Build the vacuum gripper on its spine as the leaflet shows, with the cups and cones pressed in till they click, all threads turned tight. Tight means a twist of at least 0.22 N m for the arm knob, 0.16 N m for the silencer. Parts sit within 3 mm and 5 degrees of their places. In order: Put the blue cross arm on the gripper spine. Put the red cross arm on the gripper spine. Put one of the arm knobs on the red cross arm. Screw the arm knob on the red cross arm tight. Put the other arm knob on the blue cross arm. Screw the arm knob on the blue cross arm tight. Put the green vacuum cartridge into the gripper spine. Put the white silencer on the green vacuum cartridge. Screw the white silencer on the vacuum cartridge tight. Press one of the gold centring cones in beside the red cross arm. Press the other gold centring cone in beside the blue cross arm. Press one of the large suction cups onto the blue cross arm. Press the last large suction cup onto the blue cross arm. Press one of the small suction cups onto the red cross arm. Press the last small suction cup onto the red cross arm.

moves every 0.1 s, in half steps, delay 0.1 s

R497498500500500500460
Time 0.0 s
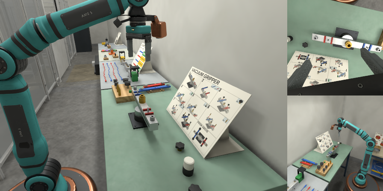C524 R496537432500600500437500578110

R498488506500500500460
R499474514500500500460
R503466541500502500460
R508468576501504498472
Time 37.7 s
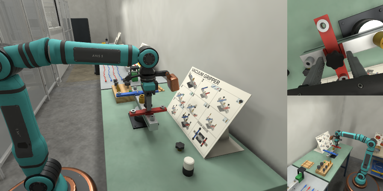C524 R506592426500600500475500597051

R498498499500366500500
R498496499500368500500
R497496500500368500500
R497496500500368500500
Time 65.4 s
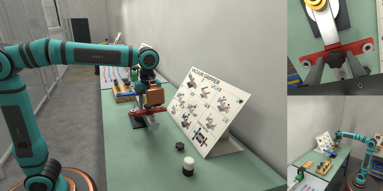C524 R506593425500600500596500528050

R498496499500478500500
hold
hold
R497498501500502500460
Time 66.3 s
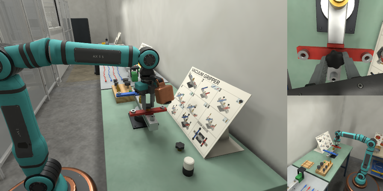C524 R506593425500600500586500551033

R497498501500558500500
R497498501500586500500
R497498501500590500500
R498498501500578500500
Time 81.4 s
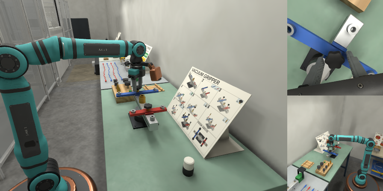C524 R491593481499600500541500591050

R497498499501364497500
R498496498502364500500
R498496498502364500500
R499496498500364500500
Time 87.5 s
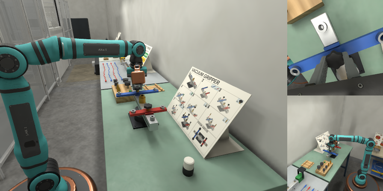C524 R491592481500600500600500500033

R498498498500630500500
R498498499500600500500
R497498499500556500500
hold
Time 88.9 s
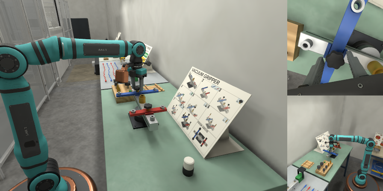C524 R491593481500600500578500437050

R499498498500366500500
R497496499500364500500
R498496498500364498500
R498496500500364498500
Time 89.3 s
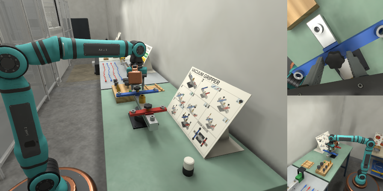C524 R491593481499600500600501504050

R498498500500364498500
R498498499500364500500
R498498499500364500500
R499498499501364499500
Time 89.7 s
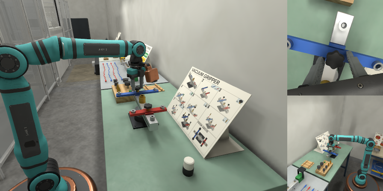C524 R491592481500600500558501581050

R497498499502364499500
R497498499502364499500
R498498498500364500500
R498498498500364500500
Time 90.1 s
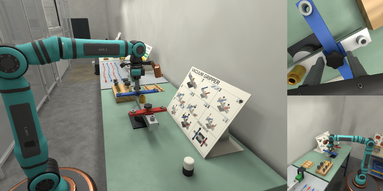C524 R491592481500600500492500600050

R498498499500364500500
R498498499501364498500
R498498499501364498500
R499498498500364500500
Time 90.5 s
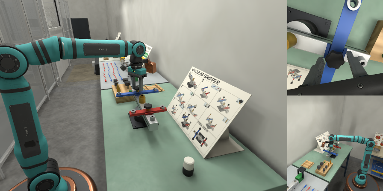C524 R491593481500600499422500563050

R499496498501364502500
R500498500501364502500
R498498500500364500500
R498498500500364500500
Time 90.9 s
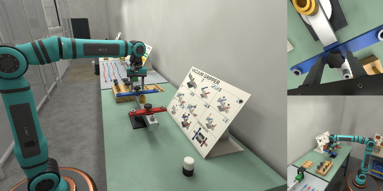C524 R491592481500600500401500488050

R498498499500364500500
R498498499500364500500
R499498499500366500500
R497496500500400500500
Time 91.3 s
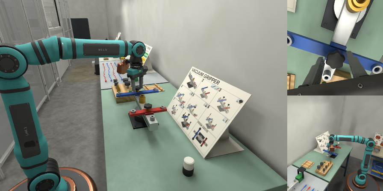C524 R491593481500600500440500420050

R499496498498444501500
hold
hold
R498498498500500500500
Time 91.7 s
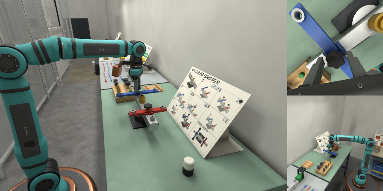C524 R491592481500600500481500402050

hold
hold
R498498500500500500460
R498498500500500500460
R498498500500500500460
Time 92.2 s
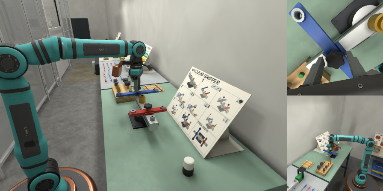C524 R491592481500600500481500402038

R498498500500500500490
R498498500500504500490
R498498500500536500490
R498498500500580500500
R498498499500618500500
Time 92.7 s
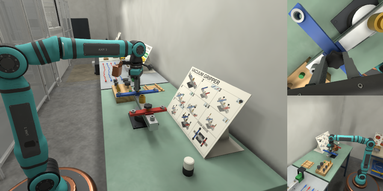C524 R491592481500600500477500403033

R497498499500634500500
R497498499500636500500
R497498500500636500500
R497498500500636500500
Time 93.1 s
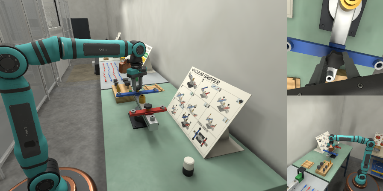C524 R491592481500600500418500443033

R498498499500636500500
R498498500500636500500
R498498500500636500500
R498498500500636500500
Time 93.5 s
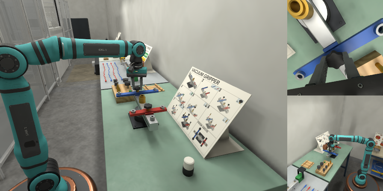C524 R491592481500600500402500519033

R498498501500636500500
R498498501500636500500
R499498499500636500500
R498498499500636500500
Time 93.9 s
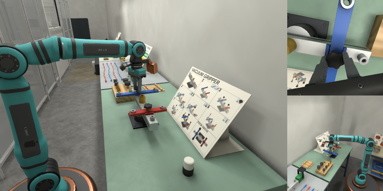C524 R491593481500600500446500584033

R498498499500636500500
R498498500500638500500
R498498500500638500500
R498498500500636500500
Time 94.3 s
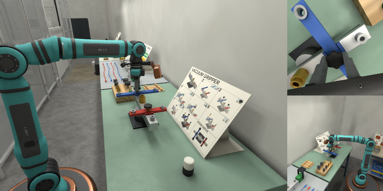C524 R491593481500600500523500597033

R498498501500636500500
R499498498500636500500
R499498499500636500500
R498498499500636500500
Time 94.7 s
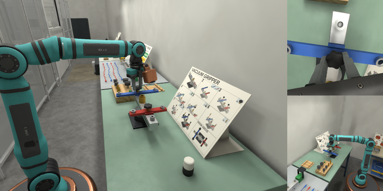C524 R491593481500600500586500551033

R498498499500636500500
R498498500500636500500
R498498500500634500500
R498498499500600500500
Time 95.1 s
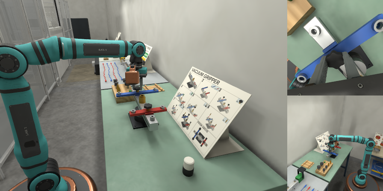C524 R491593481500600500596500473033

R497498499500556500500
hold
R499498498500504500500
hold
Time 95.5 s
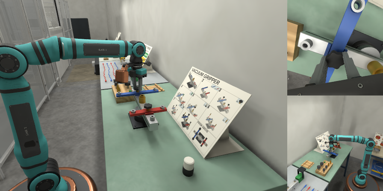C524 R491593481500600500575500434033

hold
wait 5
R499498498500500500517
hold
hold
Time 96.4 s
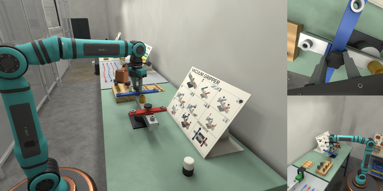C524 R491593481500600500575500434046

hold
R499498498500484500500
R499498498500442500500
R499498498500400500500
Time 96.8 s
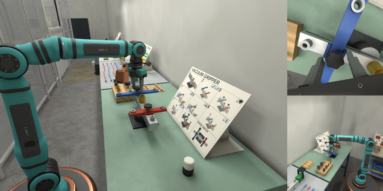C524 R491593481500600500578500437050

R497498500500372500500
R497498499502366499500
R498498499500364500500
R498498498500364498500
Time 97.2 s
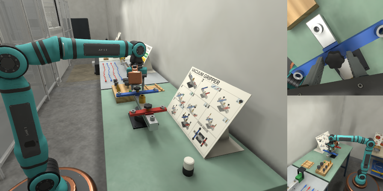C524 R491593481500600500600500504050

R498498500500364498500
R498498499501364498500
R498498499500364500500
R499498499500364500500
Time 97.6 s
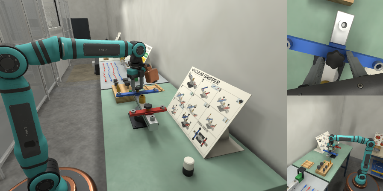C524 R491593481500600500566500575050

R497498500500364500500
R497496499502364499500
R498496498502364500500
R498498498502364500500
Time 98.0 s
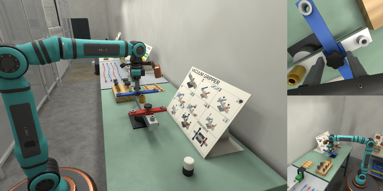C524 R491593481500600500492500600050

R498498498500364500500
R498498499500364500500
R498498499501364498500
R499498499501364499500
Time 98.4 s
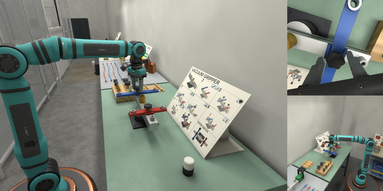C524 R491593481500600499423500563050

R499498498500364500500
R497498499500364500500
R498498500500364500500
R498498500500364500500
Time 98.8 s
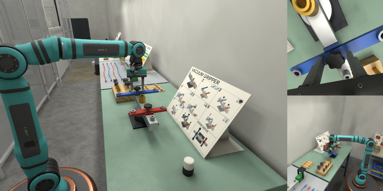C524 R491593481500600500401500488050

R498496500500364500500
R500498500499364502500
R498498499499364502500
R499498499499380501500
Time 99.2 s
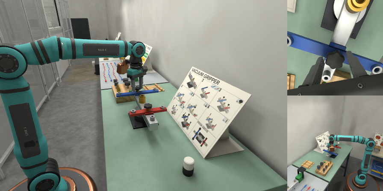C524 R491593481500600500440500420050

R499498498500422500500
R497498499500464500500
hold
R498498500
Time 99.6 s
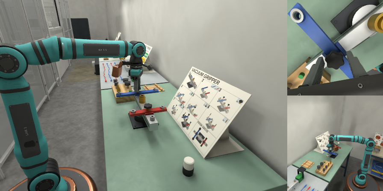C524 R491593481500600500480500402050

hold
hold
R498498498500500500460
R498496498500500500460
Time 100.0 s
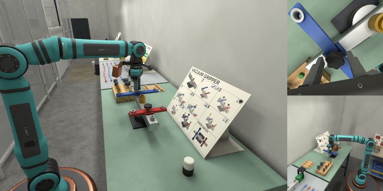C524 R491593481500600500480500402050

R498496498500500500460
R498496498500500500490
R498496498500502500490
R498496498500536500490
R498498498500580500500
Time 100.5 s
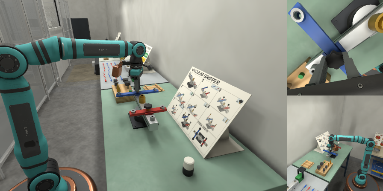C524 R491593481500600500480500402033

R498498499500618500500
R499498498500632500500
R499498498500636500500
R499498499500636500500
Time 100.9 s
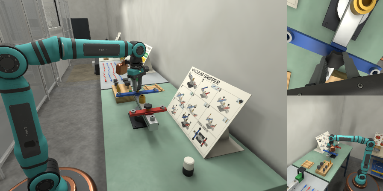C524 R491593481500600500431500427033

R498498499500636500500
R498498499500636500500
R498498498500636500500
R498498498500636500500
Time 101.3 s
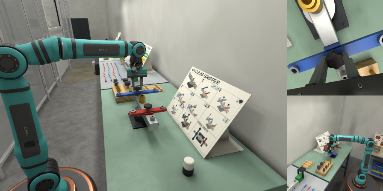C524 R491593481500600500400500499033

R500498498500636500500
R499498498500636500500
R499498498500636500500
R499498499500636500500
